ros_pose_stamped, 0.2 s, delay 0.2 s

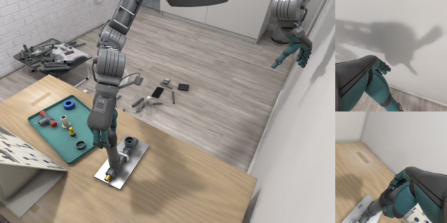R 610 -522 197, 0 1 -100, 83 -55 -1, 39, tips 15 19 124, 24 73 125, 6 74 125, -10 41 57. L 557 128 317, -3 -6 -100, -8 -100 6, 96, tips 15 12 123, 21 -106 124, 4 -106 125, -13 -107 122. Base. Camera 1077 -514 766, -66 25 -71, 31 95 5
right_pose: {position: {x: 0.6097, y: -0.5217, z: 0.1973}, orientation: {x: -0.881, y: -0.473, z: 0.000, w: 0.003}}
right_gripper: {position: 0.0394}
right_thumb: {thumb_x: 0.0149, thumb_y: 0.0192, thumb_z: 0.1243}
right_index: {index_x: 0.0237, index_y: 0.0730, index_z: 0.1250}
right_middle: {middle_x: 0.0062, middle_y: 0.0740, middle_z: 0.1248}
right_ring: {ring_x: -0.0098, ring_y: 0.0414, ring_z: 0.0572}
left_pose: {position: {x: 0.5567, y: 0.1284, z: 0.3166}, orientation: {x: 0.999, y: -0.039, z: -0.012, w: 0.029}}
left_gripper: {position: 0.0960}
left_thumb: {thumb_x: 0.0150, thumb_y: 0.0120, thumb_z: 0.1231}
left_index: {index_x: 0.0211, index_y: -0.1057, index_z: 0.1242}
left_middle: {middle_x: 0.0040, middle_y: -0.1062, middle_z: 0.1253}
left_ring: {ring_x: -0.0126, ring_y: -0.1069, ring_z: 0.1215}
base: {forward: 0.0000, left: 0.0000, turn_left: 0.000}

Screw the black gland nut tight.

right_pose: {position: {x: 0.6076, y: -0.5233, z: 0.1951}, orientation: {x: -0.999, y: -0.045, z: 0.004, w: -0.001}}
right_gripper: {position: 0.0246}
right_thumb: {thumb_x: 0.0160, thumb_y: 0.0391, thumb_z: 0.1199}
right_index: {index_x: 0.0224, index_y: 0.0637, index_z: 0.1237}
right_middle: {middle_x: 0.0060, middle_y: 0.0629, middle_z: 0.1216}
right_ring: {ring_x: -0.0099, ring_y: 0.0424, ring_z: 0.0564}
left_pose: {position: {x: 0.5564, y: 0.1283, z: 0.3166}, orientation: {x: 0.999, y: -0.039, z: -0.012, w: 0.030}}
base: {forward: 0.0000, left: 0.0001, turn_left: 0.000}
